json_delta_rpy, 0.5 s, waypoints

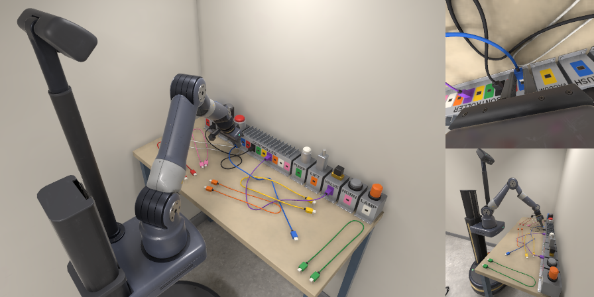R 607 235 55, 42 2 -91, -5 100 0, 17. Base. Camera -222 -645 939, 52 61 -60, 75 -66 -3

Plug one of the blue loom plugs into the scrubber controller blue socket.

{"arm": {"position": {"x": 6.1, "y": -0.1, "z": -0.2}, "rotation": {"roll": 0.2, "pitch": -0.1, "yaw": -0.2}, "grip": 0.00}, "base": {"forward": -0.5, "left": 0.4, "turn_left": 0.0}}
